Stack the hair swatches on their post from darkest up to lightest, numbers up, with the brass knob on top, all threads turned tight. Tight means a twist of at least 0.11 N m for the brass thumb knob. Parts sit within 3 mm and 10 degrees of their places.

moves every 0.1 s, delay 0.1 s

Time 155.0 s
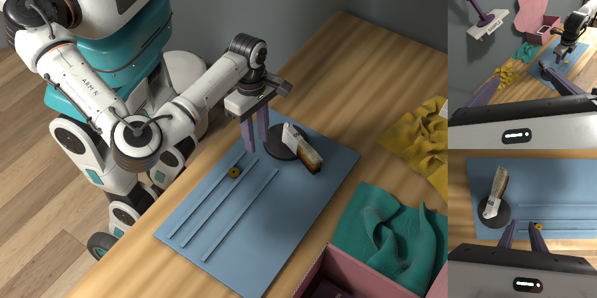C552 R513743439508600494434500425035e453679389 L552666509532560426405521476128e516687600

R476519484505493506500
R488514492502497504500
R496508497
hold
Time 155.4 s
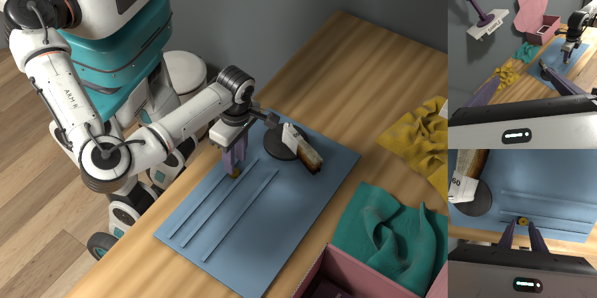C552 R504750434500600500441500419035e447681385 L552666509532560426405521476128e516687600

hold
hold
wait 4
R500505500
R500510500
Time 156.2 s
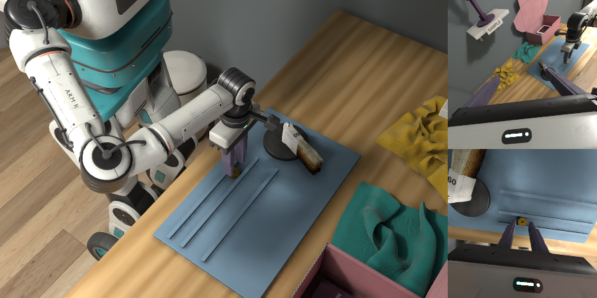C552 R504750434500600500441500419035e447681385 L552666509532560426405521476128e516687600

R500511500
R500510500
R499510500
R499509500
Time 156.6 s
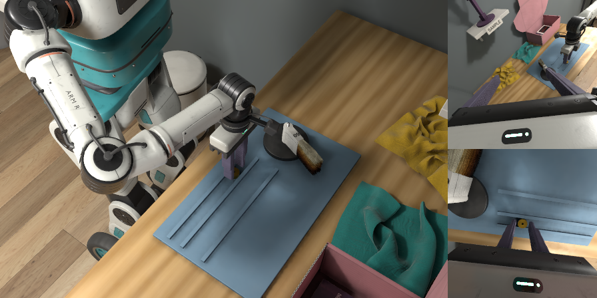C552 R504755434500600500441500419035e447683386 L552666509532560426405521476128e516687600

R500507500
R500505500
hold
hold
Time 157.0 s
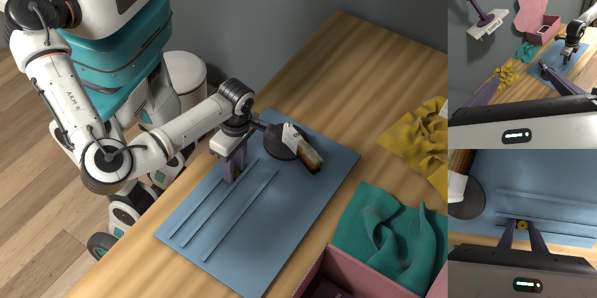C552 R504758434500600500441500419035e446684386 L552666509532560426405521476128e516687600

hold
R501500500500500500465
hold
hold
hold
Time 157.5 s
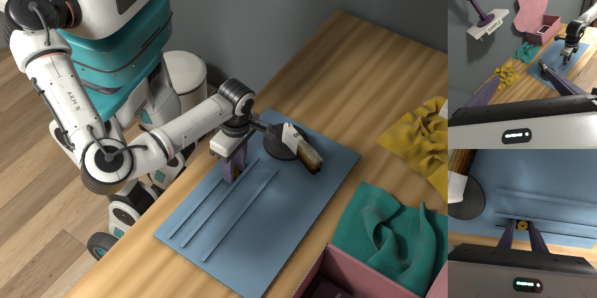C552 R504758434500600500441500419035e446684386 L552666509532560426405521476128e516687600

hold
hold
R500493501
R501480501
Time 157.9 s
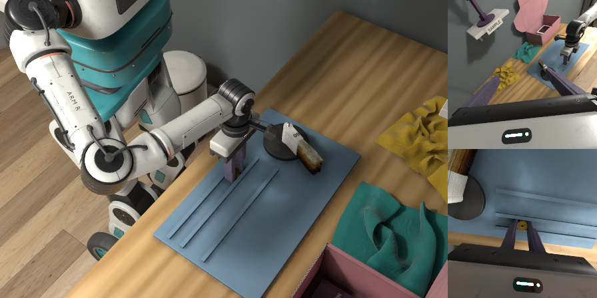C552 R504757434500600500441500419026e447684386 L552666509532560426405521476128e516687600

R506474505500492500500
R514477510500477500500
R518482513500467500500
R518486514500463500500
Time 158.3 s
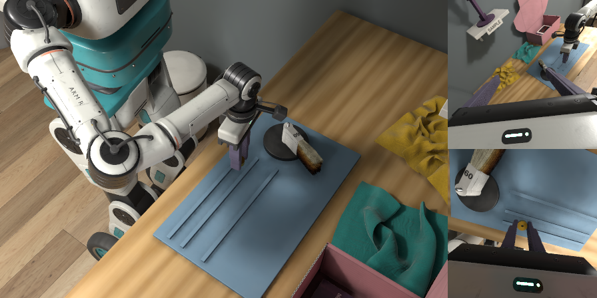C552 R509747438500600500467500406026e453679388 L552666509532560426405521476128e516687600

R517489513500462500500
R517489512500461500500
R517489512501461499500
R516489512501461499500
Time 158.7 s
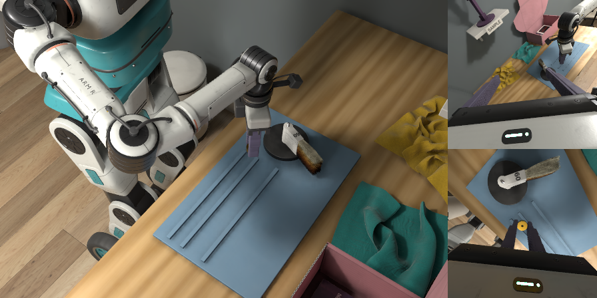C552 R518741444500600500532500405026e461674393 L552666509532560426405521476128e516687600

R516489512500461499500
R517489512500461500500
R517490512500462500500
R516490512500462500500
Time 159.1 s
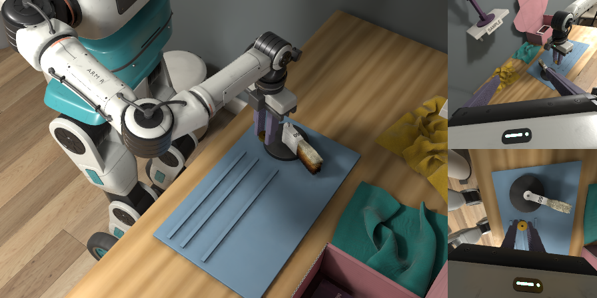C552 R525737449500600500579500438026e467670399 L552666509532560426405521476128e516687600

R517490513500461499500
R518491513500461499500
R518495513500462500500
R518498513500464500500
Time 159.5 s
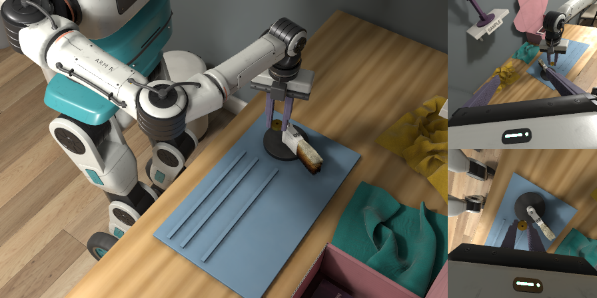C552 R533734454500600500600500491026e473666406 L552666509532560426405521476128e516687600

R516498513500471499500
R514496511500481499500
R510497507500490500500
R504502503500496500500
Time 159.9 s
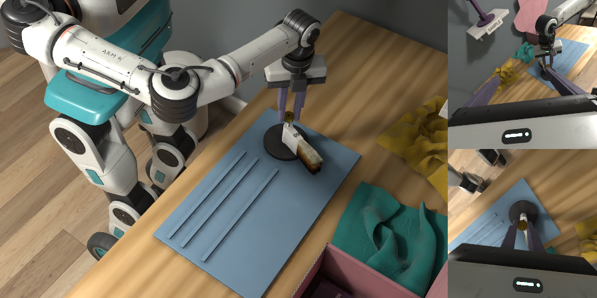C552 R538733458500600500599500516026e477664413 L552666509532560426405521476128e516687600

R501506500
R500507500
R500505500
R500504500
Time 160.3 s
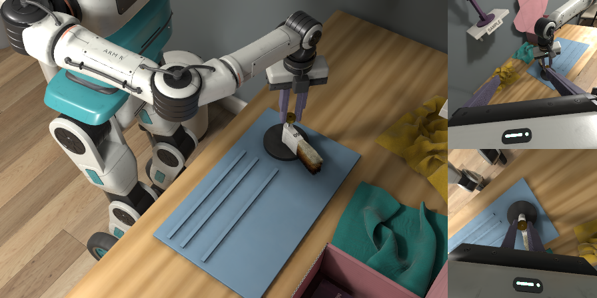C552 R538735458500600500599500517026e477666413 L552666509532560426405521476128e516687600

hold
R500501500
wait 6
R499501500
R498502501
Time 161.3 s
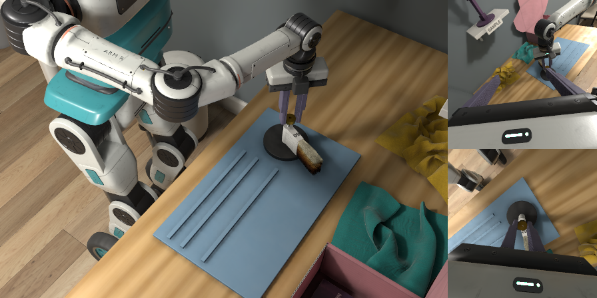C552 R538736458500600500599500516026e477666413 L552666509532560426405521476128e516687600

R499503500
R500504500
R500504500
R500504500
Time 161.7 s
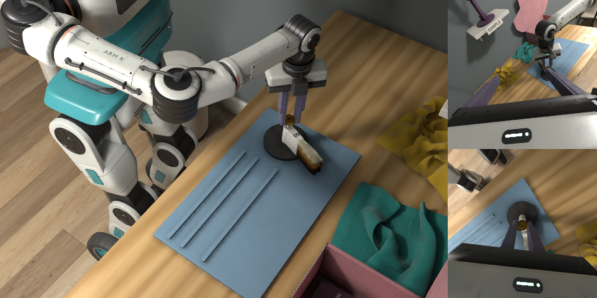C552 R537738459500600500599500516026e477667413 L552666509532560426405521476128e516687600

hold
R500501500
hold
hold
R500501500
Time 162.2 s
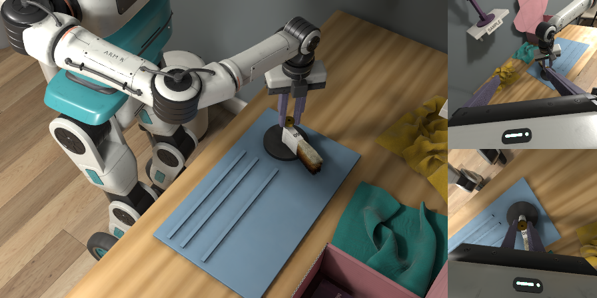C552 R537738459500600500599500516026e477667414 L552666509532560426405521476128e516687600

R500503500
R500503500
R500502500500502500500
R500501500500515500500
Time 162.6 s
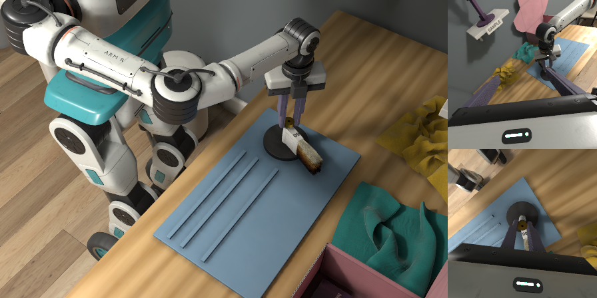C552 R537739459500600500599500515026e477668414 L552666509532560426405521476128e516687600

R500502500500530500500
R500502500500543500500
R500502500500551500500
R500502500500555500500
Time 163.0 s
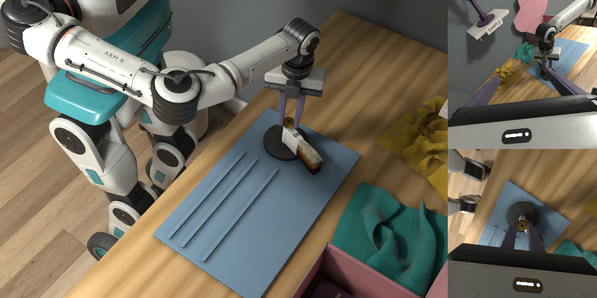C552 R537739459500600500591500458026e477669414 L552666509532560426405521476128e516687600

R500502500500556500500
R499502500500556500500
R499502500500556500500
R499502500500556500500
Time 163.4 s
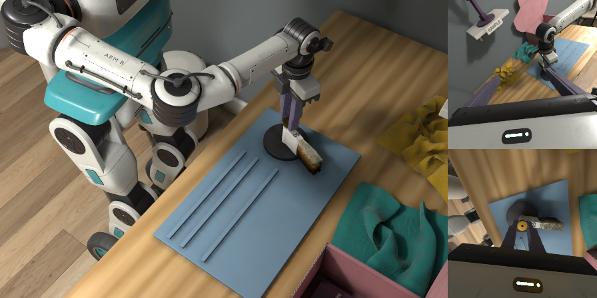C552 R538739458500600500530500404026e477670414 L552666509532560426405521476128e516687600

R499502501500556500500
R499502501500555500500
R499502501501555500500e499510502
R499502501501556500500
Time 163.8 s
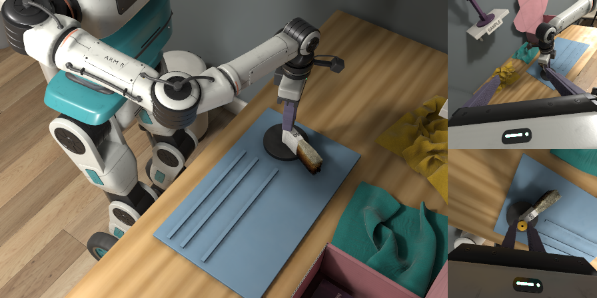C552 R538739458500600500450500414026e476673414 L552666509532560426405521476128e516687600

R499502501500556500500
R499502501500556501500
R500502501501556500500
R500502501501555500500
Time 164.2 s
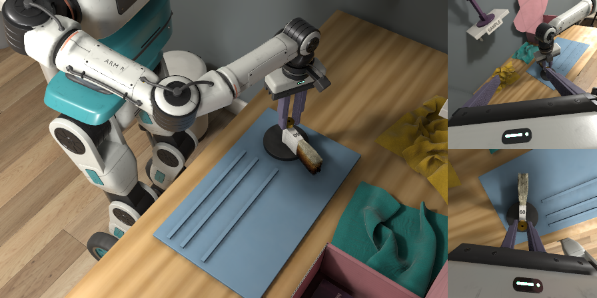C552 R537739458500600500401500490026e476676415 L552666509532560426405521476128e516687600

R500502501501554500500
R500502501500549500500
R500502501500540500500
R500502501501524500500
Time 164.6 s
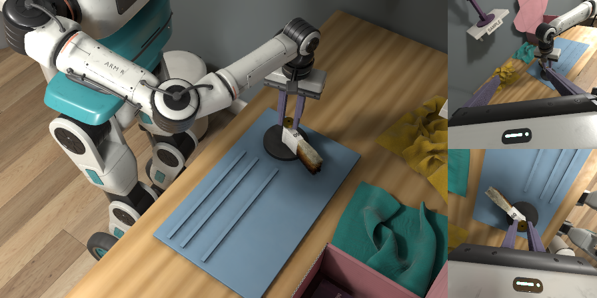C552 R537739458500600500415500552026e475678416 L552666509532560426405521476128e516687600

hold
hold
hold
R500502501500500500510
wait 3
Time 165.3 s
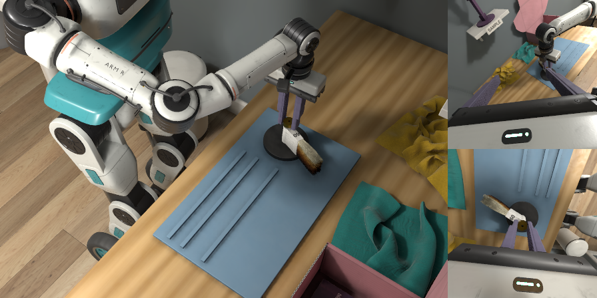C552 R537739458500600499417500555026e475678417 L552666509532560426405521476128e516687600

hold
hold
R500500500500491500500
R500499500500476500500
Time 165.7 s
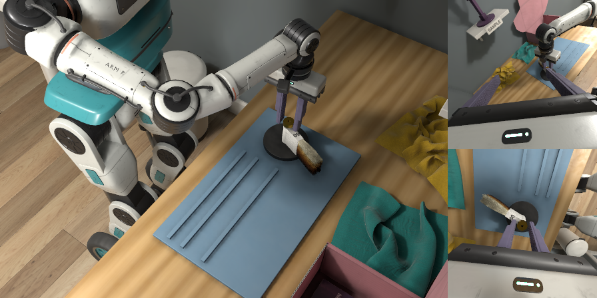C552 R537740459500600500416500554036e475678417 L552666509532560426405521476128e516687600

R500498500500461500500
R500499500500450500500
R500499500501444500500
R500500500500441500500
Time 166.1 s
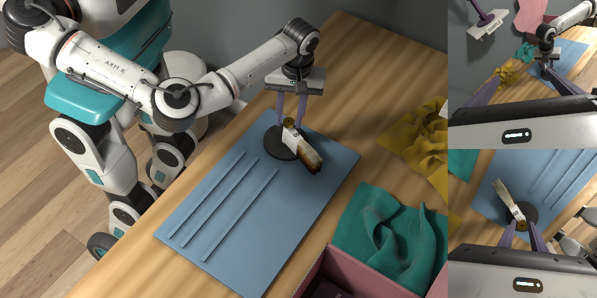C552 R537740459500600500400500494036e476675415 L552666509532560426405521476128e516687600

R501500500500441500500
R500500500500441500500
R500499500500441500500
R500500500500441500500e500498499
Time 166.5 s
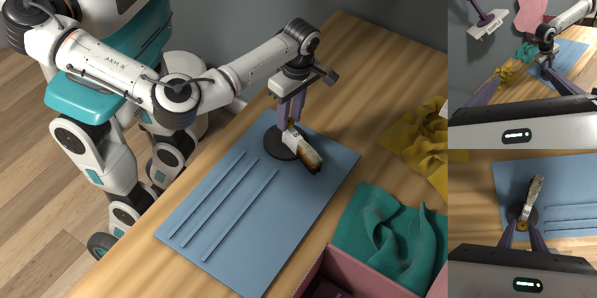C552 R537739459500600500441500419036e477672415 L552666509532560426405521476128e516687600

R500500500500441500500
R500500500500441500500
R500500500500441500500
R500500500501442500500
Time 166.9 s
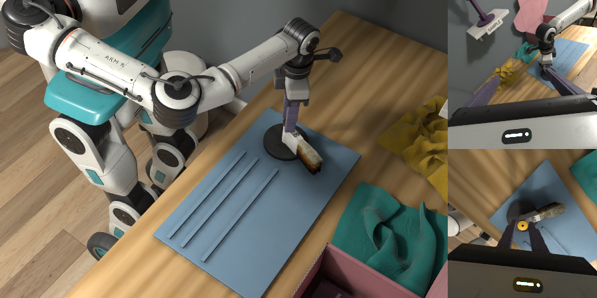C552 R537739459500600500536500407036e477670414 L552666509532560426405521476128e516687600

R500500500500442500500
R500500500500441500500
R500500500500441500500
R500500500500441500500
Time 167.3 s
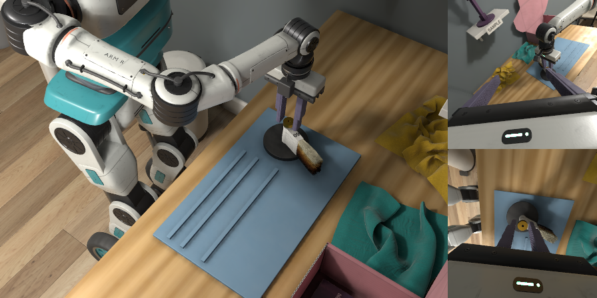C552 R537739459500600500591500459036e477668414 L552666509532560426405521476128e516687600

R500500500500441500500
R500500500500441500500
R500500500500441500500
R500500500500441500500
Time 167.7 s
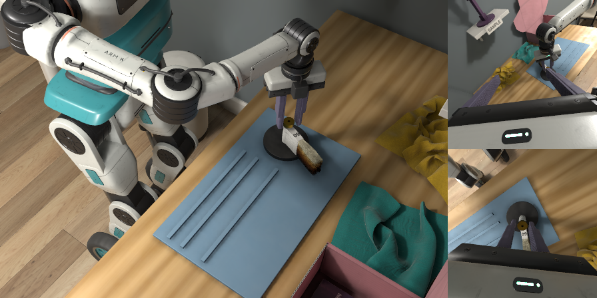C552 R537739459501600500584499554036e477666413 L552666509532560426405521476128e516687600

R500500500500441500500
R500500500500441500500
R500500500500445500500
R500500500499453500500
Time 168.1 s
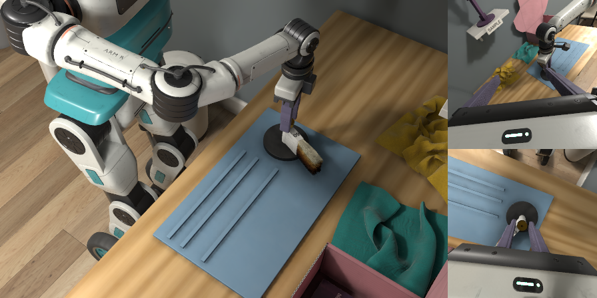C552 R537739459500600501523499597036e477665413 L552666509532560426405521476128e516687600

R500500500499467500500
R500500500500484500500
hold
hold
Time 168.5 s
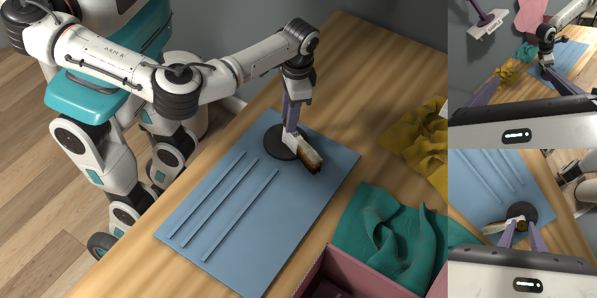C552 R537739459500600500483500599036e477664413 L552666509532560426405521476128e516687600

hold
R500500500500500500465
hold
hold
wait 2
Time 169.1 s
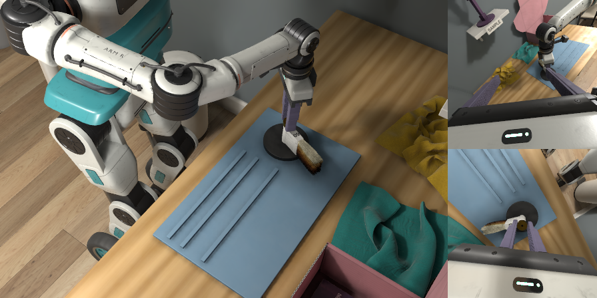C552 R537739458500600500483500599025e477664413 L552666509532560426405521476128e516687600

hold
R500500501500509500500
R500500501500524500500
R500501501500539500500
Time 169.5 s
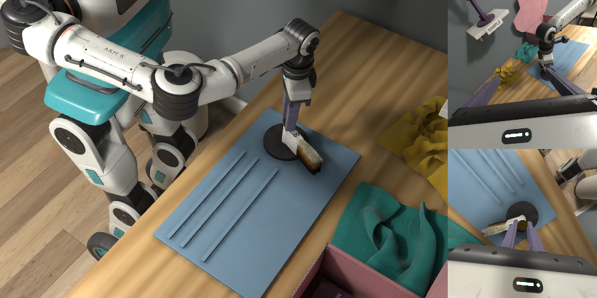C552 R537739458500600500500500600025e477665413 L552666509532560426405521476128e516687600

R500501501500551500500
R500501501500557500500e499507501
R500501501500558500500
R500501501500559500500
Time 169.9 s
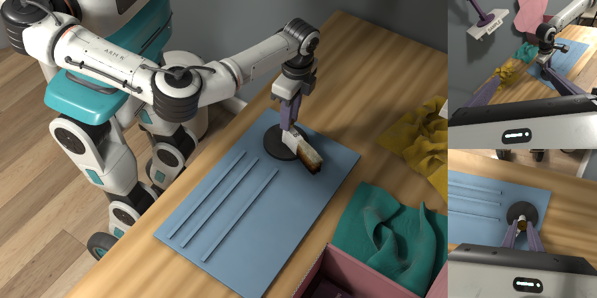C552 R537739458500600500572500569025e477667414 L552666509532560426405521476128e516687600

R500501501500559500500
R500501500500559500500
R500501500501559500500
R500501501500559500500
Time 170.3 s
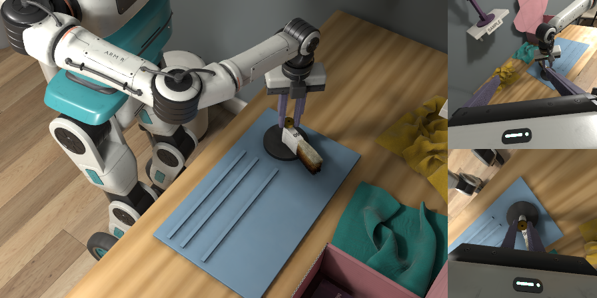C552 R537740458500600500599500488025e477668414 L552666509532560426405521476128e516687600

R500501501500559500500
R500501501501559500500
R500501501500558500500
R500501501500558500500
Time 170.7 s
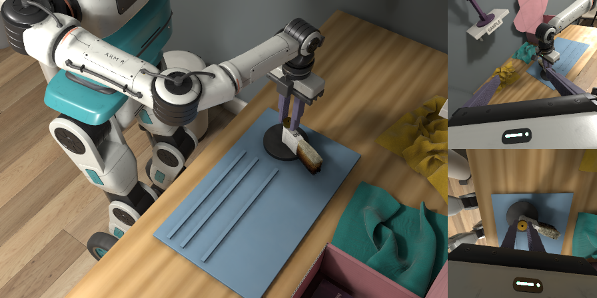C552 R537740458500600500544500410025e477670414 L552666509532560426405521476128e516687600

R500501501501559500500
R500501501500559500500
R500501501500559500500e498511502
R500501501500559499500
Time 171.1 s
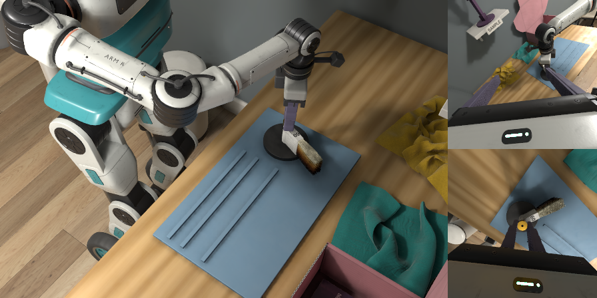C552 R537740458500600500468500405025e476672415 L552666509532560426405521476128e516687600

R500501501500559500500
R500501501500559500500
R500501501500559500500
R500501501500559500500
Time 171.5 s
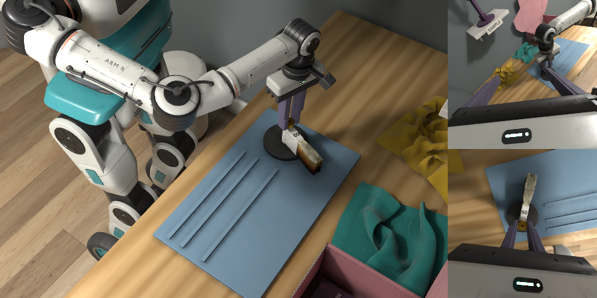C552 R537740458500600500403500475025e476676416 L552666509532560426405521476128e516687600

R500501501500558500500
R500501501500554500500
R500501501500548500500
R500501501500534500500
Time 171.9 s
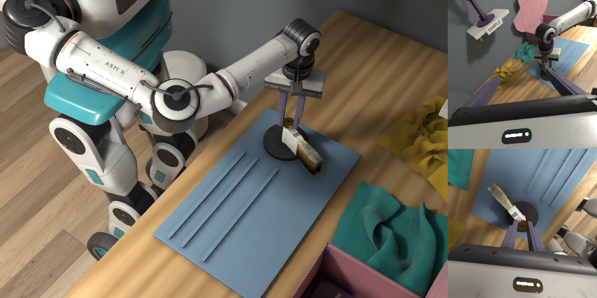C552 R537740458500600500410500543025e475678417 L552666509532560426405521476128e516687600

R500501501500516500500
hold
hold
R500501501500499500510
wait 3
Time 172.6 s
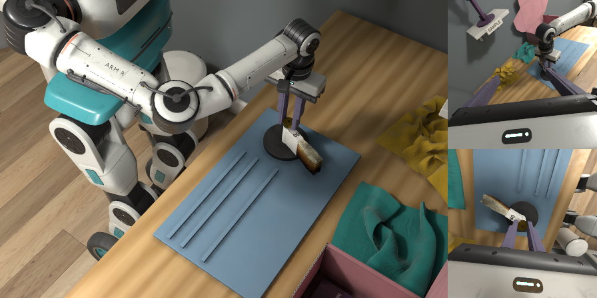C552 R537740458500600500417500555025e475679417 L552666509532560426405521476128e516687600

hold
hold
R500500499500497500500
R500500499500484500500
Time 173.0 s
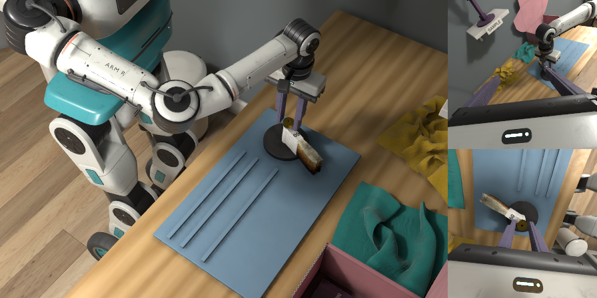C552 R537740459500600500416500554035e475679417 L552666509532560426405521476128e516687600

R500499500500468500500
R500499500500455500500
R501499500500446499500
R500500500500442500500
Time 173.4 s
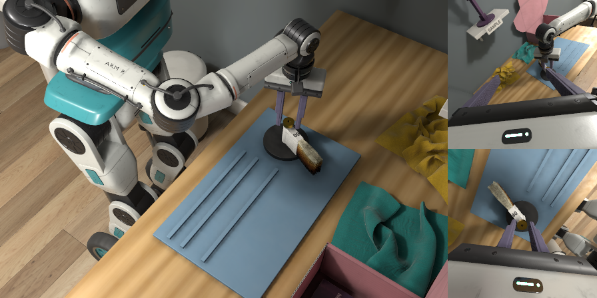C552 R537740459500600500400500505035e476676416 L552666509532560426405521476128e516687600

R500500499500441500500
R500500500500441500500
R500500500500441500500
R500500500500441500500
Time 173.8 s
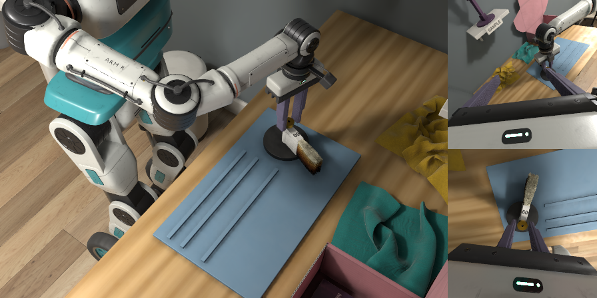C552 R537740459500600500433500426035e476673415 L552666509532560426405521476128e516687600

R500500500501441500500
R500500500501441500500
R500499500500442500500
R500500500500442500500
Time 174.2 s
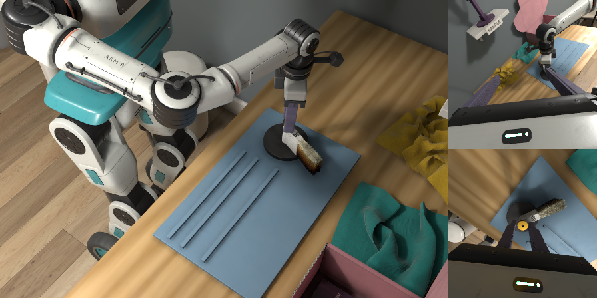C552 R537740459500600500515500401035e477670414 L552666509532560426405521476128e516687600

R500500501500441500500
R500500500500441500500
R500500500500441500500
R500500500500441500500
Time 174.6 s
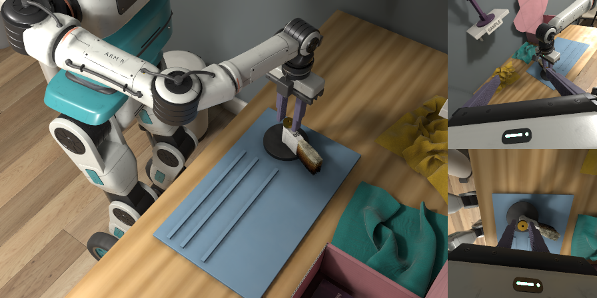C552 R537740459500600500586500449035e477668414 L552666509532560426405521476128e516687600

R500500500500441500500
R500500500500441500500
R500500500500441500500
R500500499500441500500
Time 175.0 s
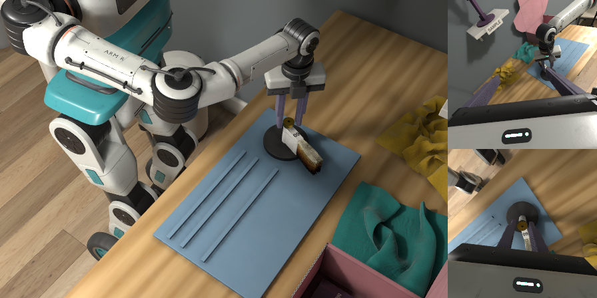C552 R537740459500600500594500534035e477666414 L552666509532560426405521476128e516687600

R500500500500441500500
R500500500500442500500e500501500
R500500500500443500500
R500500500500448501500
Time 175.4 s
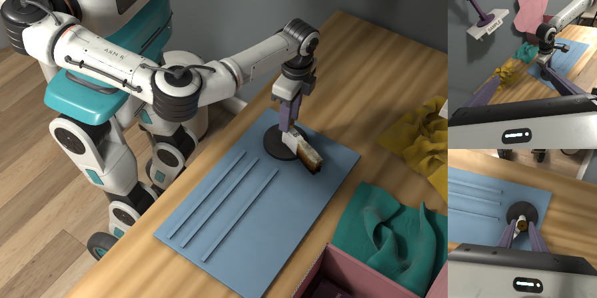C552 R537740459500600500534500594035e477666413 L552666509532560426405521476128e516687600

R500500500500458500500
R500500500500476500500
R500500500500491500500
hold
